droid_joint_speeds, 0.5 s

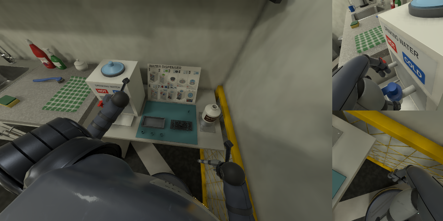R joints -14 14 -27 129 -2 -96 104, 326 -104 121, 6 58 -81, 36 -77 -53, 96, tips 15 -12 123, 21 106 124, 4 106 125, -13 107 122, -28 104 102. L joints -15 33 13 128 -15 -107 104, 359 507 240, 34 22 -92, 26 -96 -13, 62, tips 15 -8 125, 24 -85 126, 6 -85 125, -10 -41 62, -22 -40 56. Torso joints 782. Base. Head 28 54. Camera 115 34 764, 52 28 -81, 47 -88 0

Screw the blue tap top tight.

[-0.01, 0.00, 0.00, 0.00, -0.01, 0.00, 0.00, 0.00, 0.000, 0.000, 0.000, 0.000, 0.000, 0.000, 0.000, 0.000, 0.000, 0.000, 0.000, 0.000, 0.000, 0.000, 0.000, 0.09, -0.23, -0.12, -0.04, -0.64, -0.16, -0.06, 0.35, 0.000, 0.000, 0.000, 0.000, 0.000, 0.000, 0.000, 0.000, 0.000, 0.000, 0.000, 0.003, 0.000, 0.000, 0.004, 0.001, 0.000, 0.000, 0.000, 0.00, 0.00]
